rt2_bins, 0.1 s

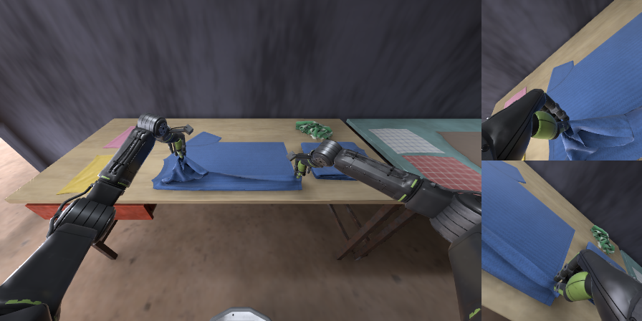R 601 -247 876, 0 1 -100, 100 1 0, 0, tips 15 38 125, 22 51 126, 2 51 125, -13 47 121, -28 49 109. L 664 255 936, -1 0 -100, -100 1 1, 0, tips 14 -41 125, 21 -51 126, 3 -48 125, -13 -47 121, -27 -49 109. Base. Head 0 40. Camera 109 0 1370, 76 0 -65, 0 -100 0

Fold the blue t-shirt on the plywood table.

0 130 128 127 128 128 128 255 128 128 128 128 128 128 128 128 128 128 128 128 128 128 128 134 128 123 128 128 129 255 128 128 128 128 128 128 128 128 128 128 128 128 128 128 128 128 128 128 128 128
